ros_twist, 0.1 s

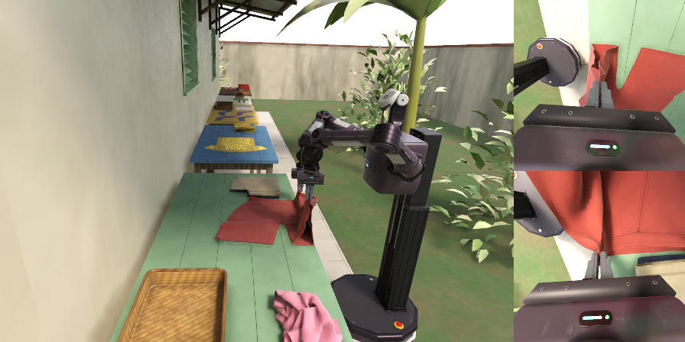R 439 -199 895, 1 0 -100, 100 -8 1, 4. L 480 165 1016, 0 0 -100, 100 -8 0, 3. Base. Camera 821 1459 1625, -7 -93 -35, -100 7 3

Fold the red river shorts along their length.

right_twist: {linear: {x: 0.004, y: 0.000, z: -0.002}, angular: {x: 0.00, y: 0.00, z: 0.00}}
right_gripper: {position: 0.000}
left_twist: {linear: {x: 0.004, y: 0.000, z: -0.002}, angular: {x: 0.00, y: 0.00, z: 0.00}}
left_gripper: {position: 0.006}
cmd_vel: {linear: {x: 0.171, y: -0.018}, angular: {z: -0.01}}
